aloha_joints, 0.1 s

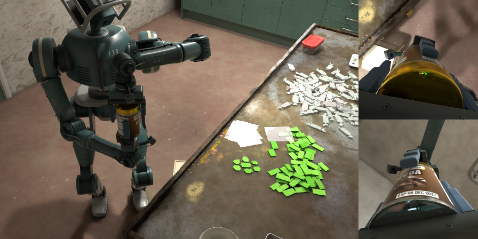R joints 36 -14 -50 58 19 89 -150, 432 86 305, -1 -1 100, -98 18 -1, 76. L joints 119 30 -96 99 113 -92 61, 433 89 296, 6 -2 -100, -14 -99 1, 95. Torso joints 326. Camera 1391 68 1060, -76 16 -63, 19 98 2
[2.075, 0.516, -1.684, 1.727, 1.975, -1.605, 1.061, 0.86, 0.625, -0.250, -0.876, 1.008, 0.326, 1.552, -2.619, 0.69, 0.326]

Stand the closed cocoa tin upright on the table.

[2.110, 0.562, -1.675, 1.848, 1.873, -1.532, 1.135, 0.86, 0.625, -0.250, -0.876, 1.012, 0.326, 1.549, -2.619, 0.60, 0.326]
